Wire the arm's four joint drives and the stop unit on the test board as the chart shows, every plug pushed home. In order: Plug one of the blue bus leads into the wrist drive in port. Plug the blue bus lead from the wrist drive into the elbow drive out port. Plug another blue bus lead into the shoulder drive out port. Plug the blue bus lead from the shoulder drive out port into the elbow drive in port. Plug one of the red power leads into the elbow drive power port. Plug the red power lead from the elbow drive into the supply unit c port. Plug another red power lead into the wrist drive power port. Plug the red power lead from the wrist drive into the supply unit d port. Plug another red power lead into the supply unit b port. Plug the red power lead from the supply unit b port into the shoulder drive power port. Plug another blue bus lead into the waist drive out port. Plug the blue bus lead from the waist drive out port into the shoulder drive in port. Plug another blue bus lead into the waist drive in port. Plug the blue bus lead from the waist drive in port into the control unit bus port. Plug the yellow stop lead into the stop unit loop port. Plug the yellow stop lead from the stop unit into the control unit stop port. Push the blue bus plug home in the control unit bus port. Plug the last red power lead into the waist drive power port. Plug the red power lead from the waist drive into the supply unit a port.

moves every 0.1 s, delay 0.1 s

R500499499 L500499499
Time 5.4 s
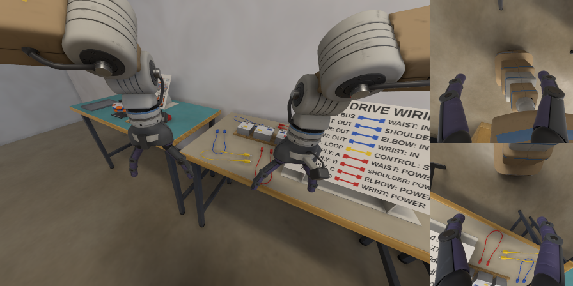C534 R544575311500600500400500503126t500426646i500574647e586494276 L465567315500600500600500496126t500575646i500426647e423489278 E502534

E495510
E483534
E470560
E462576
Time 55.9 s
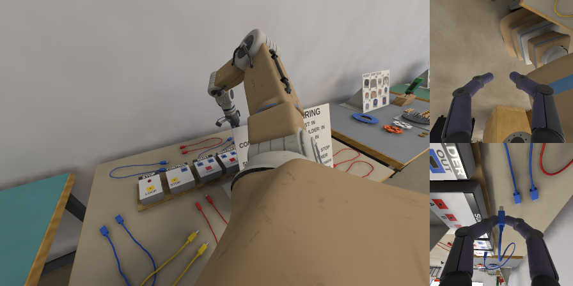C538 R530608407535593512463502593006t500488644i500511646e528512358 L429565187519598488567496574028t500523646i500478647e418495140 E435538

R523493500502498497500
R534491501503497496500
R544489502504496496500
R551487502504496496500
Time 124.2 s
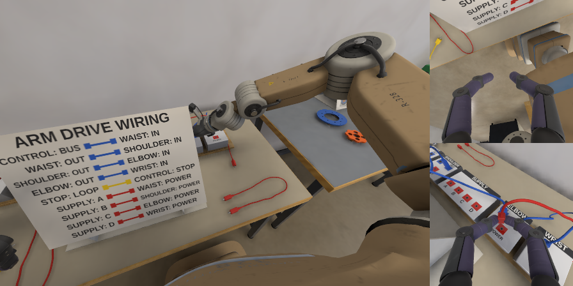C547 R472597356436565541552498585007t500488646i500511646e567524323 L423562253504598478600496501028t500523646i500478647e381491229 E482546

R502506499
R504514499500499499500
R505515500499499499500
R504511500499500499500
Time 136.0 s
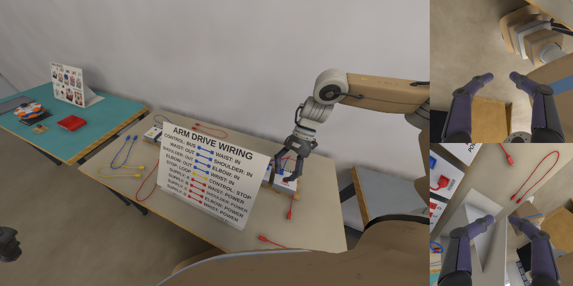C547 R560611317477590462529470409026t500479646i500521646e614535305 L422562255504598478600496501028t500523646i500478647e381491232 E482546

B500495537
B500496527
B500497516
hold
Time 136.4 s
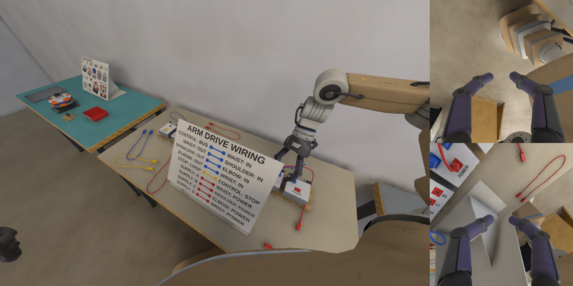C547 R560611317477590462529470409026t500479646i500521646e613535308 L422562255504598478600496501028t500523646i500478647e381491230 E482546

hold
hold
R500499498500501500500
R503502495496506498500
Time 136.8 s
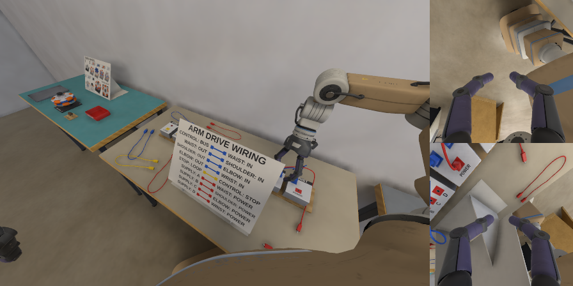C547 R560611317477590463529470409026t500479646i500521646e613535307 L422562255504598478600496501028t500523646i500478647e381491230 E482546

R507505491492512495500e499498500
R510508488489519492500e502495499
R512511486486525490500e503496498
R514515484484529488500e504498498
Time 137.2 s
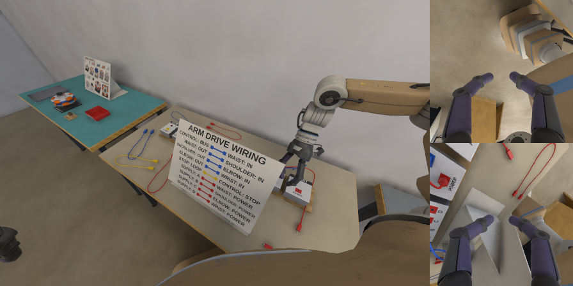C547 R562613314476587457511459410026t500479646i500521646e614535307 L422562255504598478600496501028t500523646i500478647e381491230 E482546

R516517483482531487500e504505497
R516518484482531486500e504512497
R515519485482531485500e503514497
R514519486482531485500e502512497
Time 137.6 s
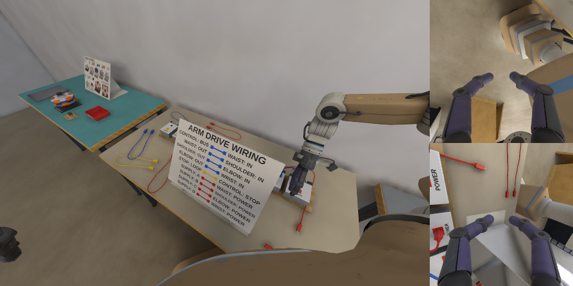C547 R570622307469579446457438434026t500479646i500521646e616537305 L422561255504598478600496501028t500523646i500478647e381491230 E482546

R514520487482530484500e501514497
R515521487482531483500e502515497
R516521487482530483500
R517521488482530483500
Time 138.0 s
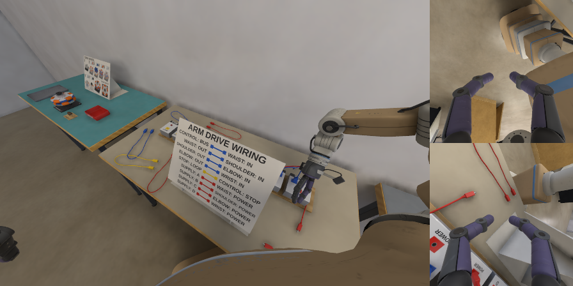C547 R576631301461571442422441480026t500479646i500521646e617543303 L422561255504598478600496501028t500523646i500478647e381491230 E482546

R517523488482530482500
R517521488483529482500
R517521488483527482500
R517520489484525483500
